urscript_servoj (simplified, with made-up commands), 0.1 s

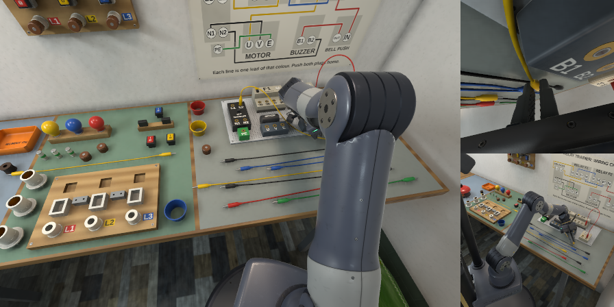R joints -20 47 70 -47 84 -59, 571 12 24, 4 -76 -65, 100 5 0, 10. Torso joints 327. Base. Head 20 52. Camera 12 180 545, 58 21 -79, 34 -94 0
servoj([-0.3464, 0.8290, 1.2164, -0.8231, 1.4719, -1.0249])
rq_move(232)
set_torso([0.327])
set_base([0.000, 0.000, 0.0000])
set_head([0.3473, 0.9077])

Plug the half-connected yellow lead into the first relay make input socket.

servoj([-0.3299, 0.7846, 1.1500, -0.7530, 1.5395, -1.0838])
rq_move(255)
set_base([0.000, 0.000, -0.0001])
